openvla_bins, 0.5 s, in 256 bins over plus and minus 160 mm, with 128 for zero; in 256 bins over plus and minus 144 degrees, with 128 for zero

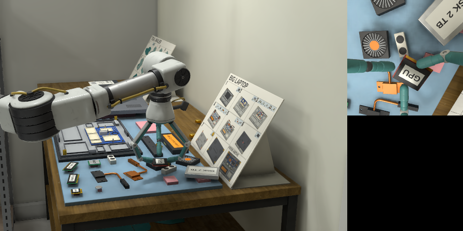R -40 145 1404, -2 93 36, 8 36 -93, 41, tips 0 -25 166, 26 12 168, -25 13 167. Base. Camera 553, 1 -96 -27

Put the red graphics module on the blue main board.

95 113 179 127 164 138 39 128 128 128 128 128 128 128 128 128 128 128 128
